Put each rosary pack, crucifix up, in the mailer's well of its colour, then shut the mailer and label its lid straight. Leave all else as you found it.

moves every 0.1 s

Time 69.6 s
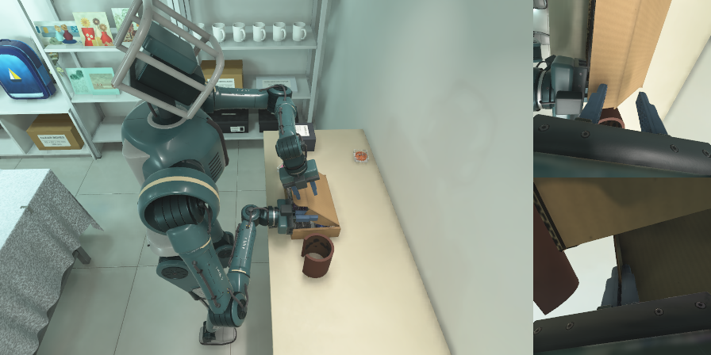C547 R549713401600503502498496600002e481713326 L540698412531595503595469507044e517656484

L508519498499500496500
L511514499500500493500
L514511500500500490500
L515507500500500488500
R499500502 L515504500500500485500
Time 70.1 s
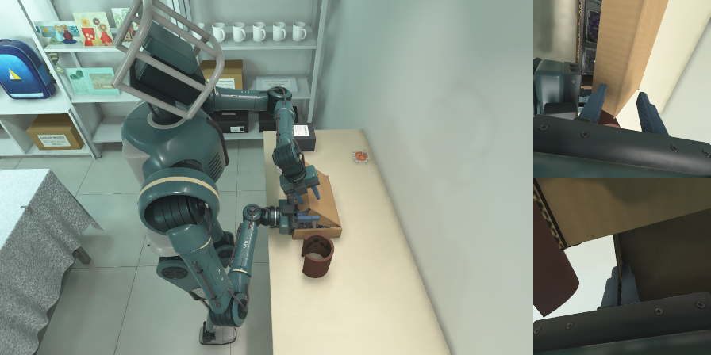C547 R551713401600503500500497600002e481713327 L544703412542591503590458506045e517658484

L516502500500499483500
L516501501500499483500
L516500500499499485500
L514501500499499488500
hold
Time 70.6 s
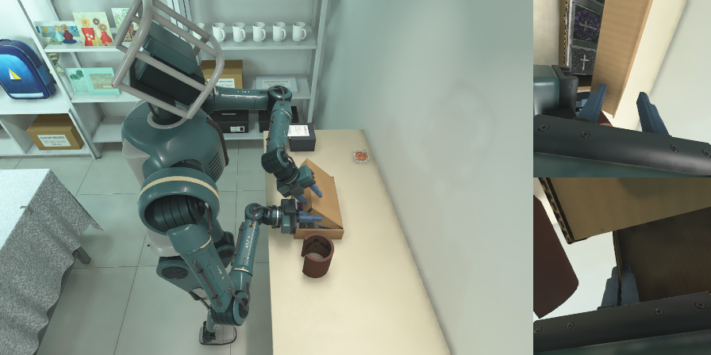C547 R552713400600504498502499600002e482713327 L546701412560580503580440504046e517657484

L508504500499498499500
L503507500499498505500
L496507502499498511500
L490504505498499515500
L487498515498499516500
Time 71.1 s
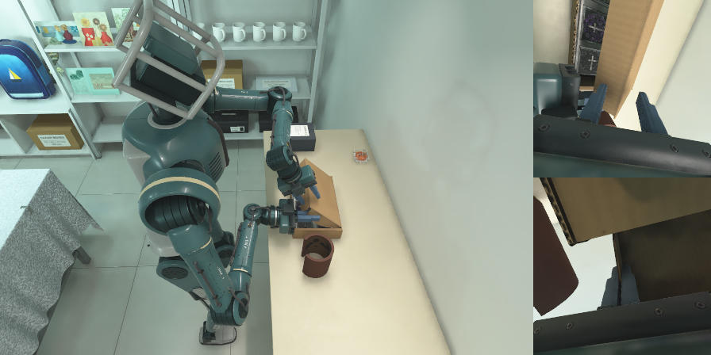C547 R551713401600504500500499600002e481713327 L543703412547588503588452506045e517658486

L487493525499499516500
L491494533500500511500
R499501500501499501520 L495496533500500507500
L498499522500500503500
hold
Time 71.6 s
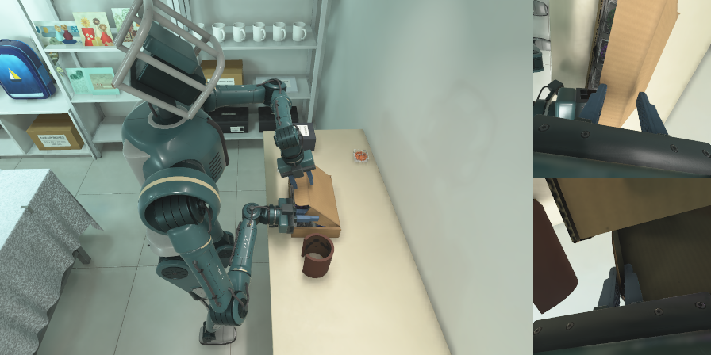C547 R550713401600505500500498600013e481713327 L539700426531595502595469507045e513658499

hold
R500500500
R493499499
R484499498
R474498498
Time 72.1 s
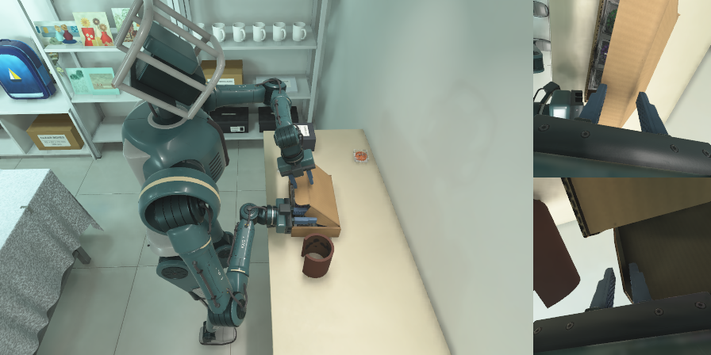C547 R547713401600505501499497600022e479714327 L539700426531595502595469507045e513658499

R471497496e486500495
R475496486501499500500e488493484
R485492476501498499500e493485470 L500501500
R503478473503493495500
R520462477506487492500
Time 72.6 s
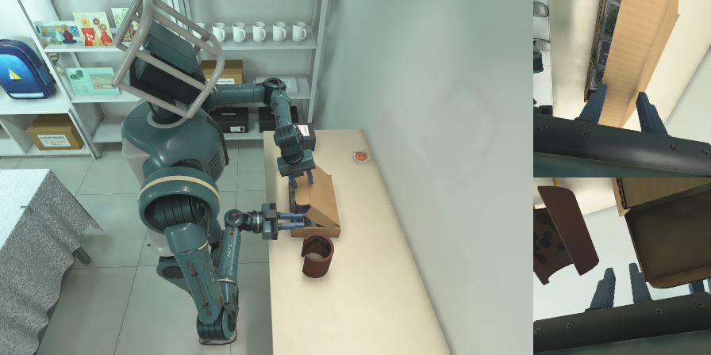C547 R538708393600502506494496600022e475708315 L539700426531595502595469507044e513658499

R528452481506483491500
R526453485505484492500
R516469491504490495500
R506488497502496498500
R501499500
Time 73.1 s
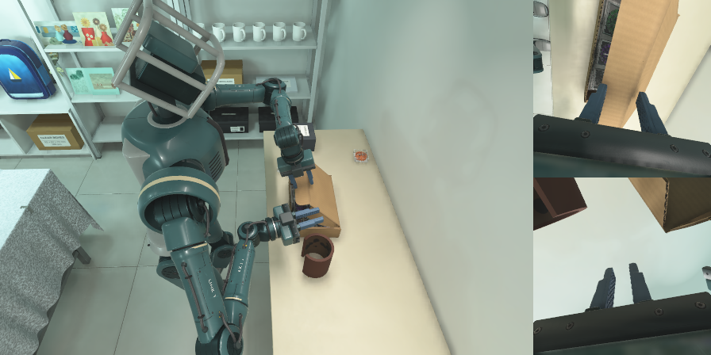C547 R547690387596490526473490596022e480691298 L539700426531595502595469507044e513658499

hold
hold
hold
R500501500
R501501500
hold
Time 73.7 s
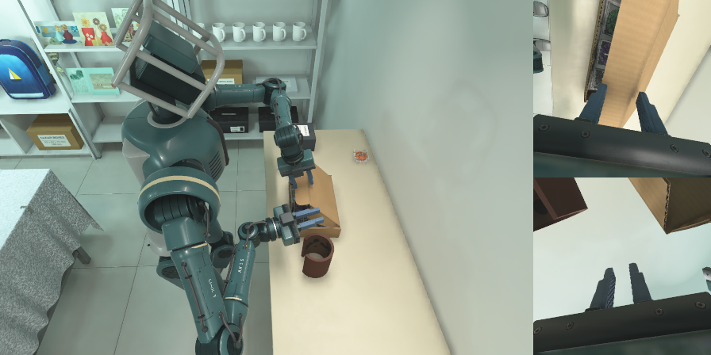C547 R547690387596490526473490596022e480691299 L539700426531595502595469507045e513658499

hold
hold
R512482493499494498503 L503509501500504500500
R525464485496489497504e509450472 L505518502500508500500
R533459479491488499500 L502524503500506499500
R533464478486491501506 L498524502500503498500
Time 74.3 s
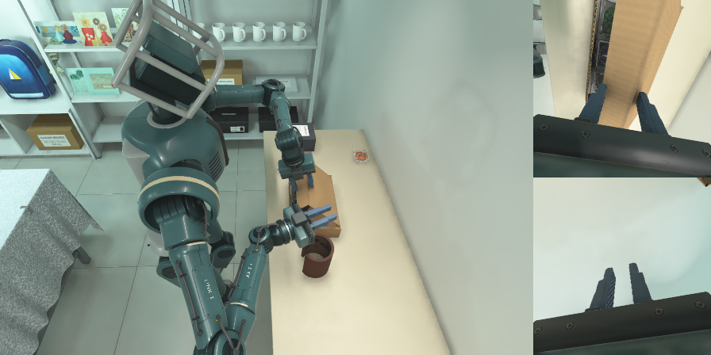C547 R556679381592490538461496592024e482674290 L540706427531595499595469500045e511661501

R529470474482495503500 L497523501500501496500
R525475469480498504500 L498522500500500494500
R520479462480501504500 L499520500500499494500
R515482456480503504500 L499517500500500495500
R509489449479504503500 L500515500500500495500
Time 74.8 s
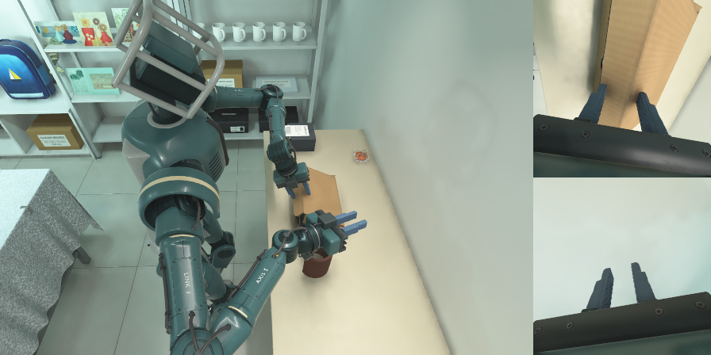C547 R567665364591510541458525587028e474649281 L538716427539592499592461499045e509666502

R505495443478505502500 L499515500500500495500
R499506441477503499500 L499512500e498505501
R495514442477501497500 L499511500e499502501
R493518449479500497500 L499510500
R493518457482500497500 L499510500
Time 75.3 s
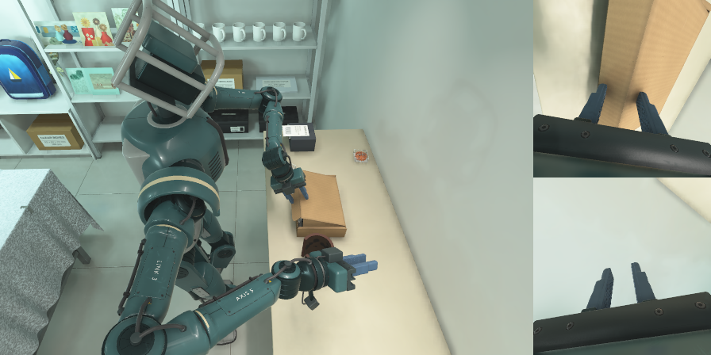C547 R566668335593522530463558572028e455631281 L537722427544590500590456499045e509669502

R494517467486499497500 L499507500
R495513477490499498500
R497508487494500499500
hold
hold
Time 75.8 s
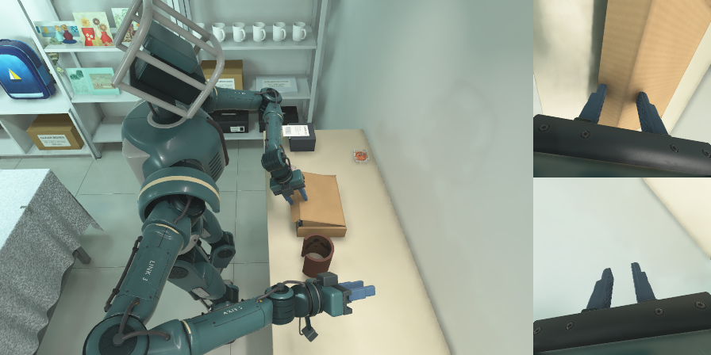C547 R564674325593524527465570561028e449632281 L537723427544590500590456499045e508669502

hold
hold
hold
R501499500
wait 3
R506505510502502500500 L500495500500500501500
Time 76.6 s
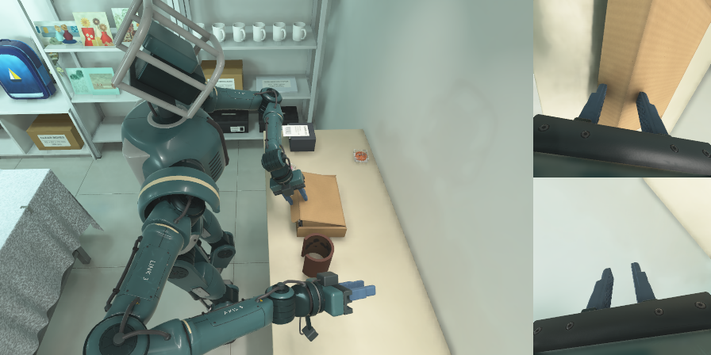C547 R564673325593524527465570562028e450632281 L537723427544590500590456499045e508669502

R513510521505505500496 L499490500500500502500
R520516531507507502500 L501485500500501503500
R523520536507509505495 L503484500500501504500
R523526539506511509500 L505482500500500504500
R523531542505512513494 L506481500500500504500
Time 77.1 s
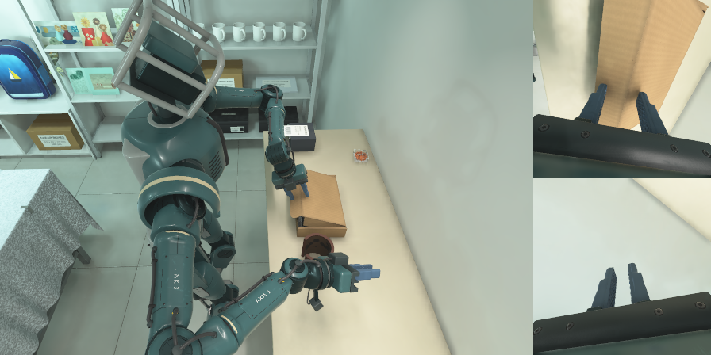C547 R574682340595527517470561573019e471646281 L537716427538592499592462499045e510665502

R521536541503511520500e558552523 L506483500500500504500
R518539541501510526495e560543531 L506486500500500503500
R515540543500505529500e558532537 L504492500
R513542546502501531494
R512541547506496531500
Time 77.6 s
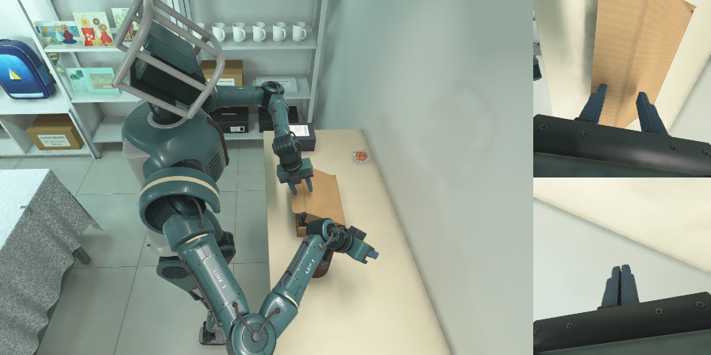C547 R584702363575566507456541580000e500667297 L540710427534594499594466499045e511662501

R511538548509493530500
R510536550512489529500
R509533552514487528500
R506529555516485526500
R502525557518484523500
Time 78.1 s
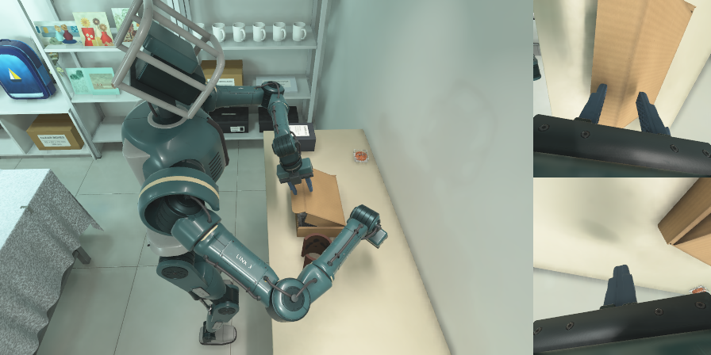C547 R589720389529589535430494572000e518674319 L540710427534594499594466499045e511662501

R496520559519482520500
R491516559519481517500
R489514554517482513500
R488514546515485509500
R490515535511490506500
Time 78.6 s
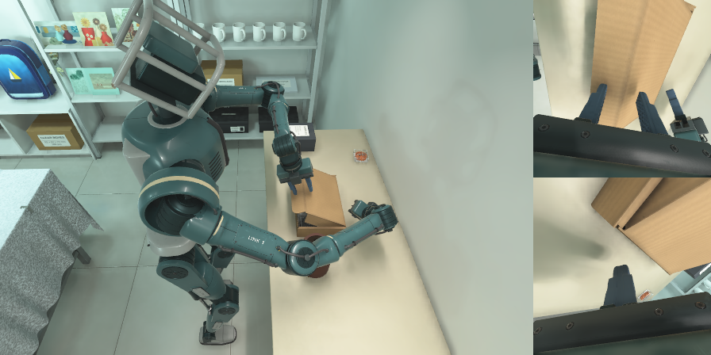C547 R586729419488575565419454538000e525680348 L540710427534594499594466499045e511662501

R492515523506494503500
R496510512
R499504503
R501501499500500500500
hold
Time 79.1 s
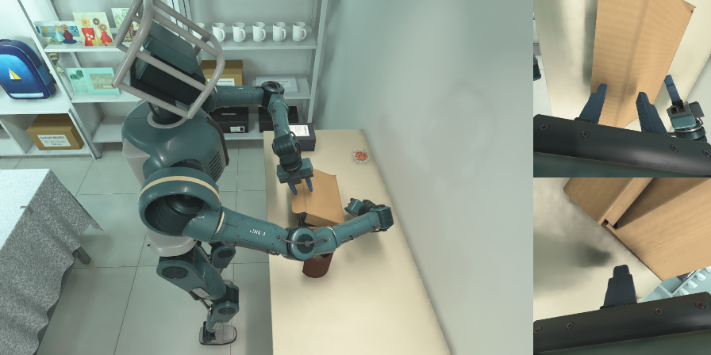C547 R584733425482571568419450531000e526681357 L540710427534594499594466499045e511662501

hold
R496499502
R492497503
R491497503 L500502500500499500500
R492497503 L501505499
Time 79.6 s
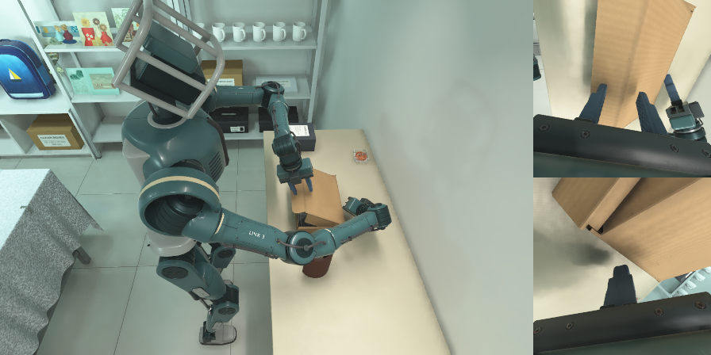C547 R581732426482571568419450531000e525683354 L540710427534594499594466499045e511662501

R495499502 L502506499
R498499501 L503506499
L505506500500500499500
L506507500500500498500
L506507500500500497500
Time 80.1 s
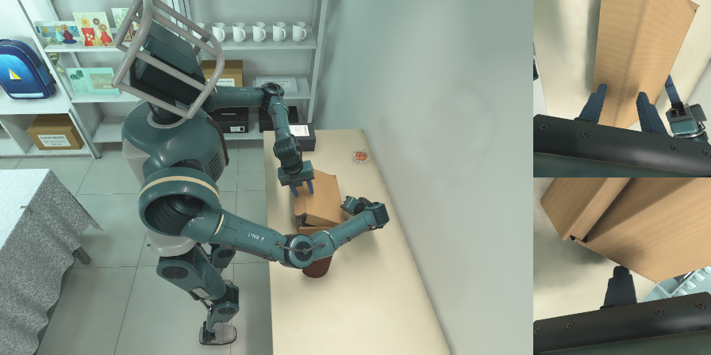C547 R580732426483571568419450531000e524683352 L541713427535594500594465500045e511664501

L507508500500500497500
L507508500500500497500
L507508500500500497500
L505507500499500496500
L504507500499500496500
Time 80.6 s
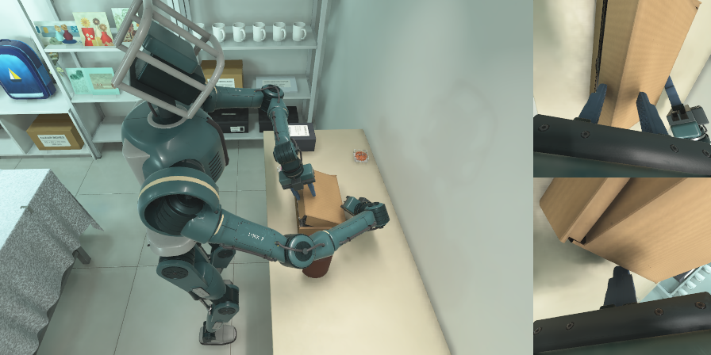C547 R580732426483571568419451531000e524683352 L543716426539592500592461500045e510665500

hold
L503503501500500498500
hold
hold
L507503500500499498500
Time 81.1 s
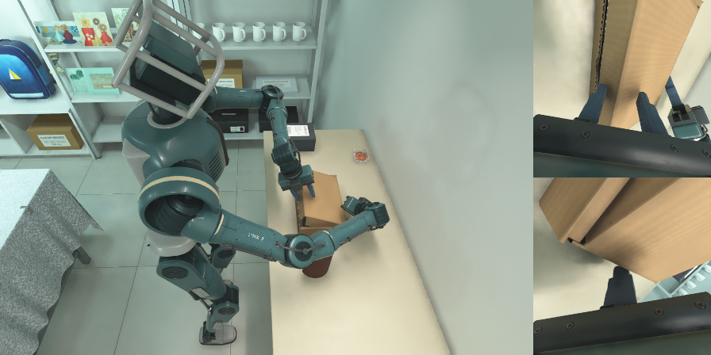C547 R580732426483571568419451531000e524683352 L543717426540592499592460500045e510666501

L509505500
L507507500500499497500
L504508500500499496500
L502509500
L502509500
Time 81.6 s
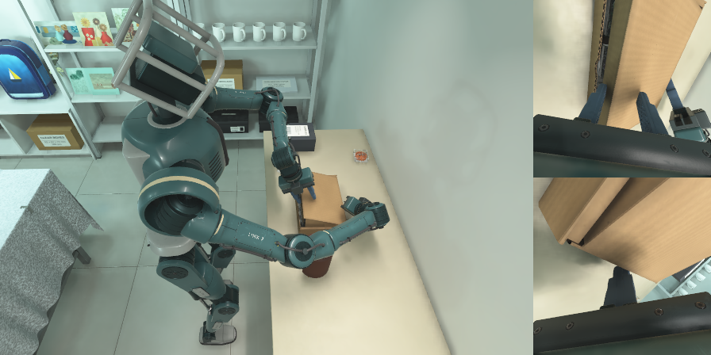C547 R580732426483571568419451531000e524683352 L544720426542591500591458501045e510668500

L501508500
L501507500
hold
L502502500
hold
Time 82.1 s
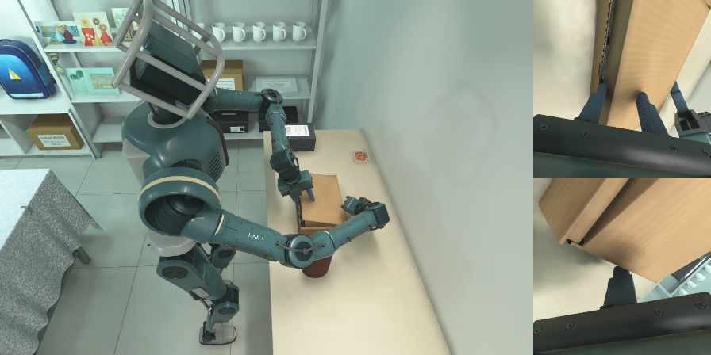C547 R580732426483571568419451531000e524683352 L543723426543590500590457501045e509669500

hold
hold
L498503500500500503514
L493504500500500506528
L491504500500500508500
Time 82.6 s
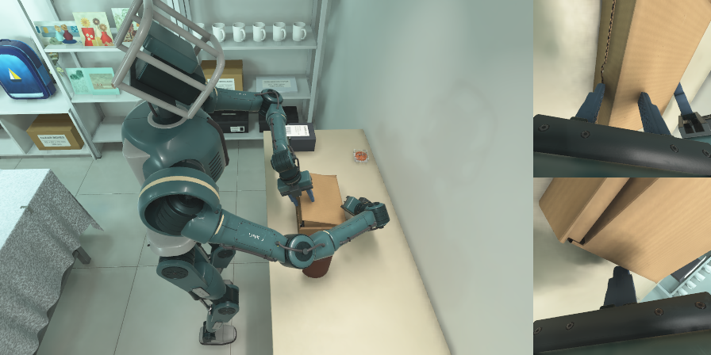C547 R580732426483571568419450531000e524683352 L542724426538592500592462501055e509670500

L489503500500500509529
L489503500500500509500e501497500
L490504500500501508500
L494506500500501506500
L496509500500500504500
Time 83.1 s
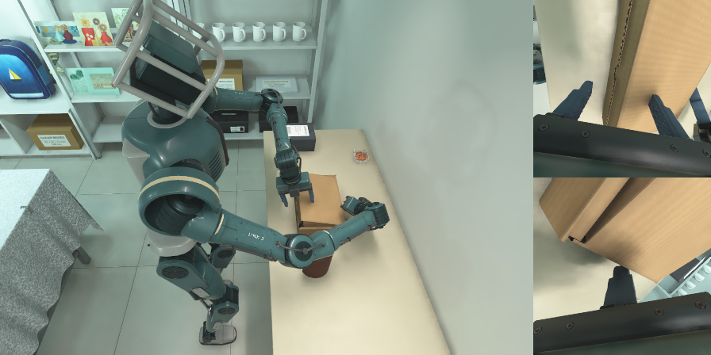C547 R580732426482571568419450531000e524683352 L537725426526597500597474500084e509669500

L496510499
L497511499
L497512500
L498512500
L498510500
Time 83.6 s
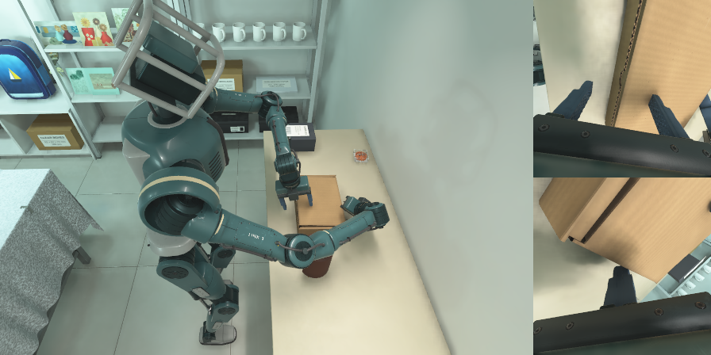C547 R580732426482571568419450531000e524683352 L537730426525597500597475501084e508672499

L498508500
hold
L499504500
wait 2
L499505500
L499507500
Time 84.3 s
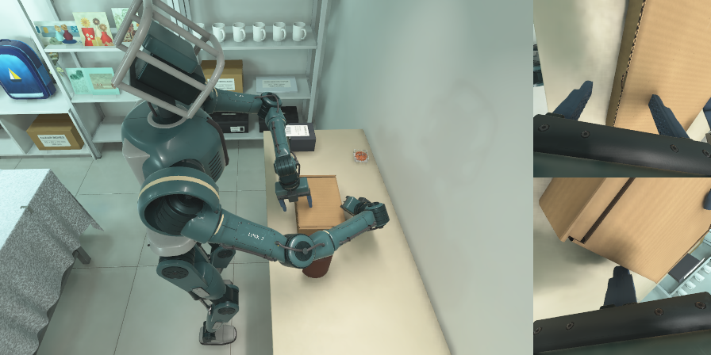C547 R580732426482571568419450531000e524683352 L536732426525597500597475501084e508673499

hold
hold
R506495498 L499499500
R512488493 L498490501
R512479483 L498480505502501500500
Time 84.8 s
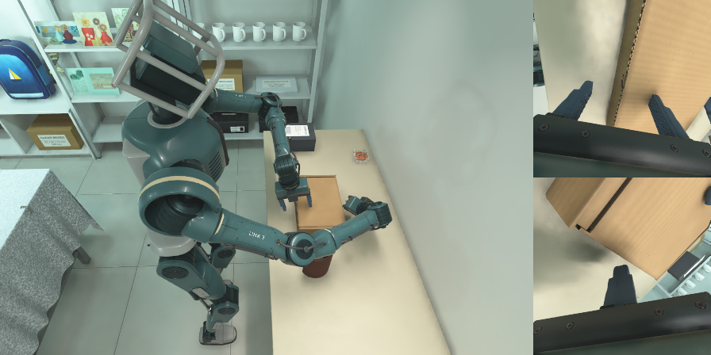C547 R582729425482571568419450531000e525681353 L536731426525597500597475501084e508672499

R505474472500500500524e503489473 L496476513505501496495
R497472457 L490486530512502489500
R491473448500501501540 L485499547517503483482
R487473445500500501539 L485503556515503482500
R486471445500500501540 L488500558510501485484e479490538
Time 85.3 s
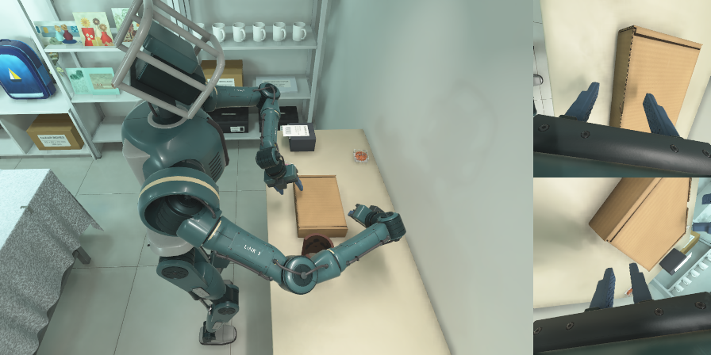C547 R580715403483571568419450531027e522678332 L531725444545588517589456490066e506667508

R485472445500500501533 L492497557503499490500
R485474444 L495494557498499493487
R484475449 L497493556495500496500
R485476455 L497493556494500496490
R487479462 L496494556494500496500
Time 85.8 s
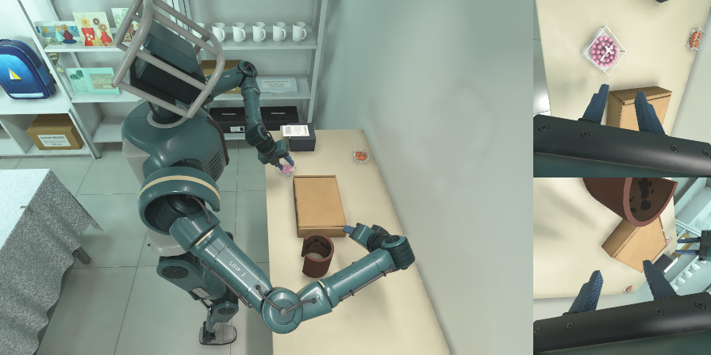C547 R572701376483571568419450532060e512673310 L528722474556581516583444492035e481658536

R490484472 L495494555494501496497
R495490484 L496494556494502496500
R498497494 L496495557495502495500
L496495557495501493500
L495494556495501490500
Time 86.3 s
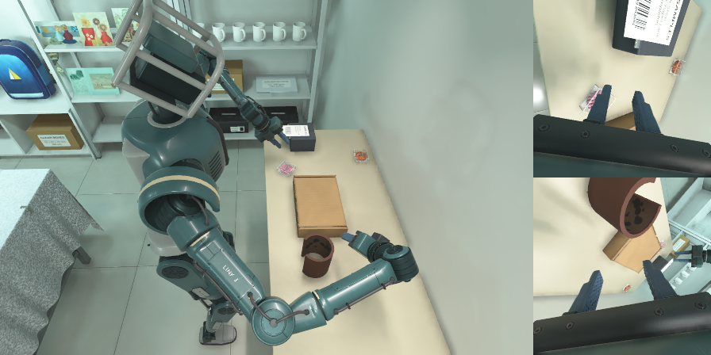C547 R569697368483571568419450531060e509671306 L526719504563577506577437496032e441649548

L495494553495500487500
Re500501500 L496494548495499485500e452494491
Re501497499 L497495537496499486500
L498495526497499488500
L498498514
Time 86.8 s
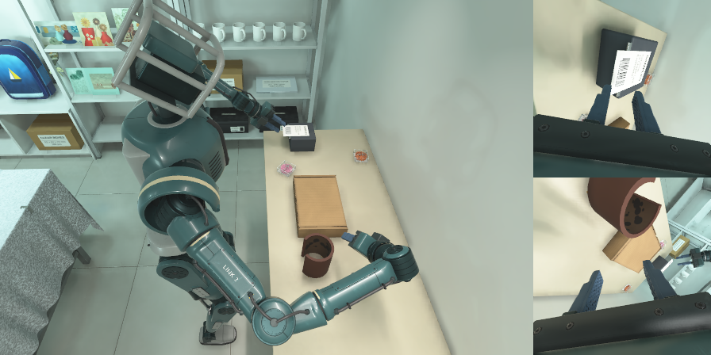C547 R569697368482571568419450531060e509670305 L524716526580560502560420501032e418646544

hold
L500500501500499500500
hold
hold
L502508501
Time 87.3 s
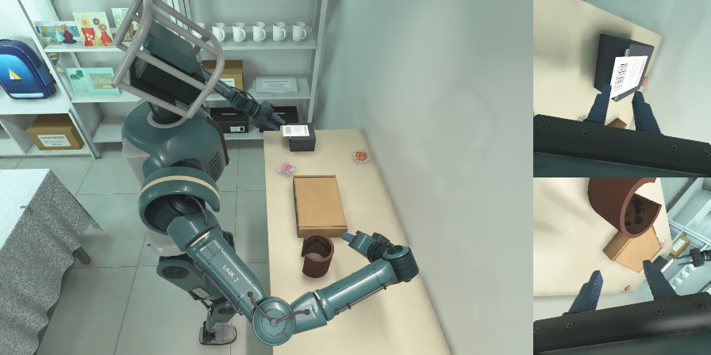C547 R569697368483571568419450531060e509670305 L523716527581559502559419502032e417646544

L505515503500499499500
L508516504500498499500
L511511503e519502506
L513506501e521499505
L512503500e517498505
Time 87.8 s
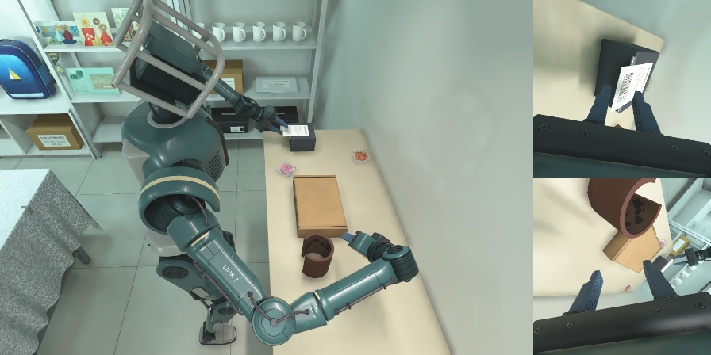C547 R569697368483571568419450531060e509670305 L528722529581558503558419503032e425648546

L508498501
L503497500
L500497500
hold
hold
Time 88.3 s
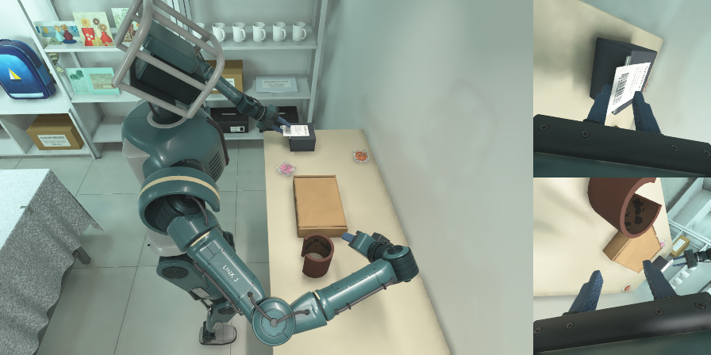C547 R569697368483571568419450531060e509670305 L530721529581558503558419503032e426648547

hold
L500500500500500500468
hold
hold
hold
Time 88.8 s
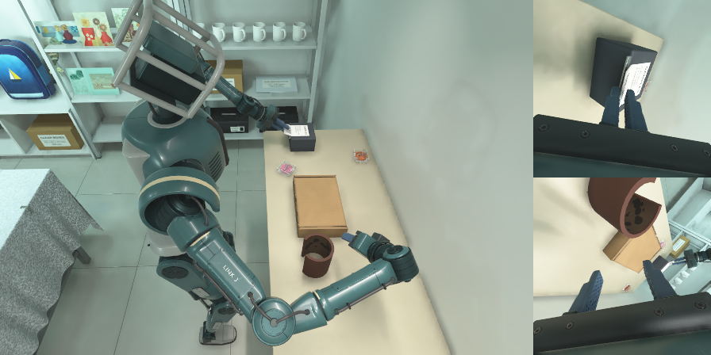C547 R569697368483571568419450531060e509670305 L530721529581558503558419503004e426648547

hold
hold
hold
hold
L498499500
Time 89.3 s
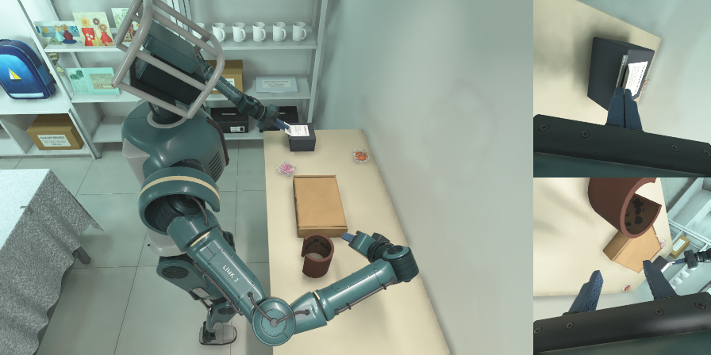C547 R569697368483571568419450531060e509670305 L531720529582557503557418502000e426648547

L497491500
L495482498500500502500
L492475493501501502500
L496477483503504503500
L505485470505508506500
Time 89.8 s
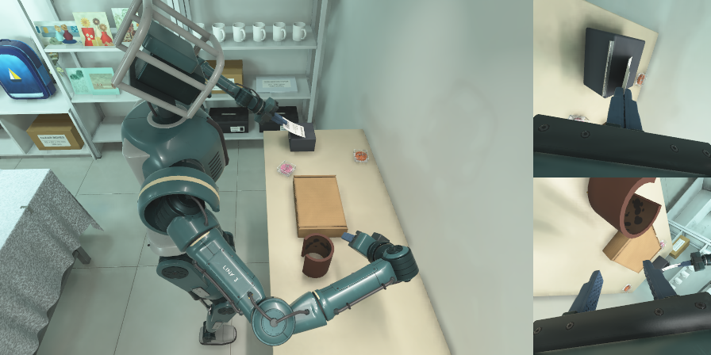C547 R569697368483571568419450531060e509670305 L528711524579561502561421498000e421645545

L512492460506510507500
L515496456505510506500
L514496456504509504500
L514495456503508502500
L513494457502507499500
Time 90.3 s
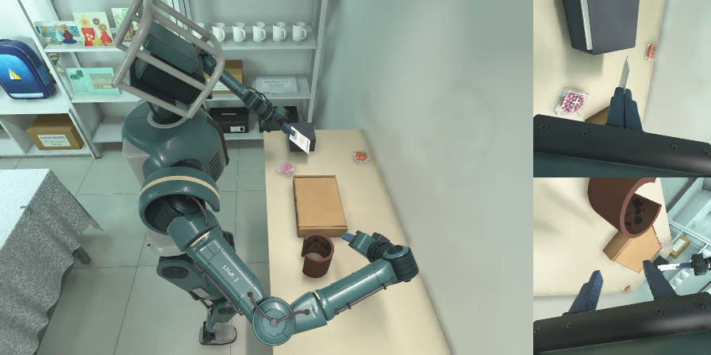C547 R569697368483571568419450531060e509670305 L536708501574567495566427482000e437648548

L513494456501506496500
L513493456499505495500e537509498
L512493455499504494500e541509495
L512493456499502494500
L511495455498500494500
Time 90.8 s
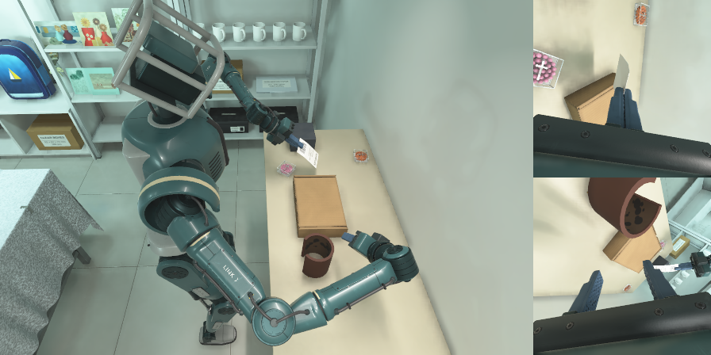C547 R569697368483571568419450531060e509670305 L542705478579560489557421478000e458653546

L510495457498499493500
L509496456498497493500
L509497457498495494500
L509497456498494496500e551522466
L509497457497494498500e549517460
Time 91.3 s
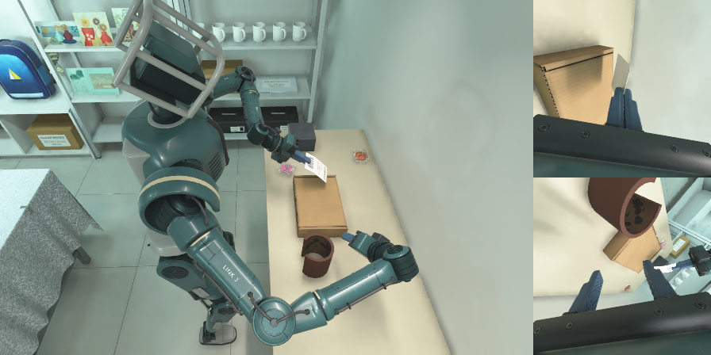C547 R569697368483571568419450531060e509670305 L547703455585552493550415485000e483665533

L509497457496493500500
L508497459496493503500
L507497461496493505500
L506499467496494506500
L505503474497495505500
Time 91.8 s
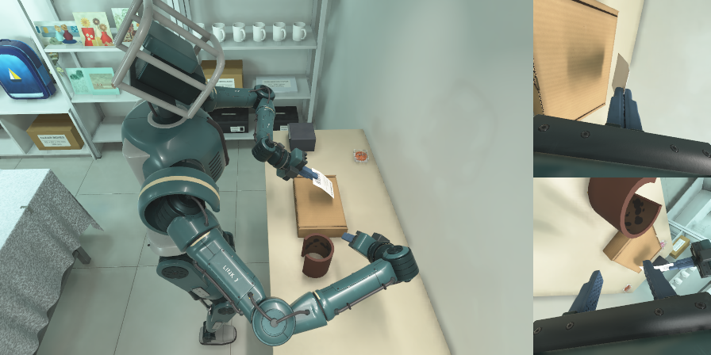C547 R569697368482571568419450531060e509670305 L551702435582557500557418498000e502672511

L504504484498497503500
L502502493
L500501499
hold
hold
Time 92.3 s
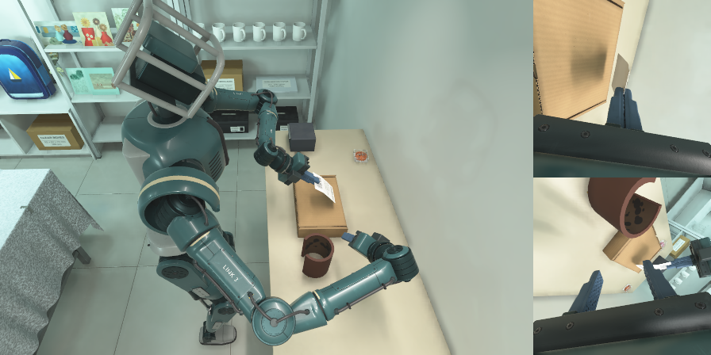C547 R569697368483571568419450531060e509670305 L552703432581558500558419500000e504674506

L502504500
L504509501
L505511502499499501500
L505511501
L503512500
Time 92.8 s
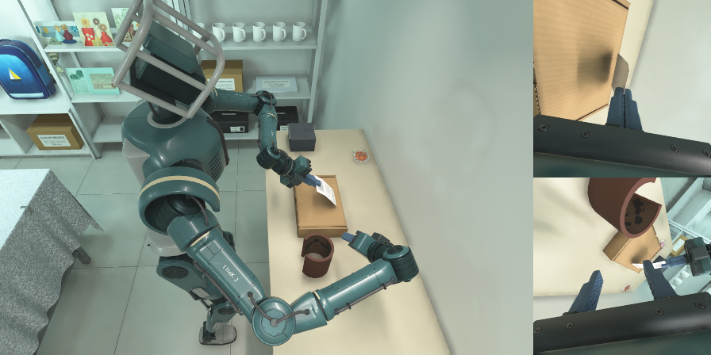C547 R569697368483571568419450531060e509670305 L554708432581559501559419501000e503675506

L499514500e499503499
L493515500
L489514500
L487516500
L489517500
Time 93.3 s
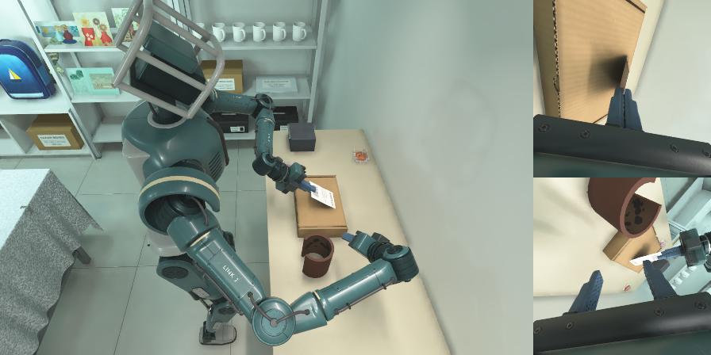C547 R569697368482571568419450531060e509670305 L549716432581559500559419501000e502679506

L492518499
L495516499
L496514500
L497511500
L499508500
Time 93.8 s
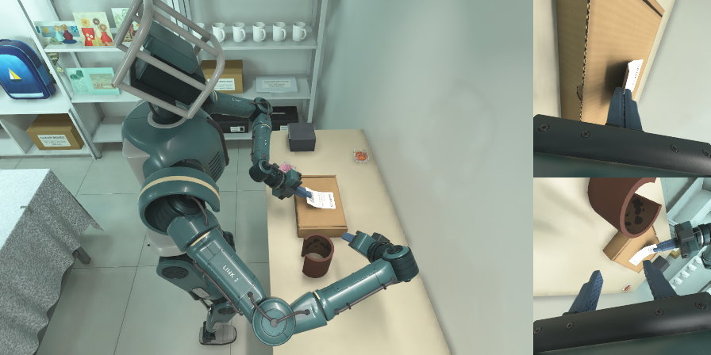C547 R569697368483571568419450531060e509670305 L547723432581559501559419501000e499683506

L500505500500500500512
L500502500
hold
hold
L499499500
